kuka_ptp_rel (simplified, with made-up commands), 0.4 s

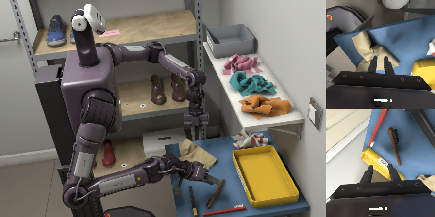R joints -30 19 2 127 -4 -45 -25, 468 -267 94, 79 -3 -61, -43 69 -58, 44. L joints 71 32 -87 93 -71 -5 41, 457 45 69, -5 -29 -96, 96 -27 3, 19. Torso joints 763. Base. Camera 240 -1318 1207, 4 82 -57, 99 -12 -9

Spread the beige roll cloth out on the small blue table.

R: PTP_REL {A1 -2.29, A2 6.08, A3 -1.79, A4 -0.46, A5 4.14, A6 6.53, A7 -11.44}
L: PTP_REL {A1 8.84, A2 -16.25, A3 -9.95, A4 -9.87, A5 -3.45, A6 0.71, A7 1.27}
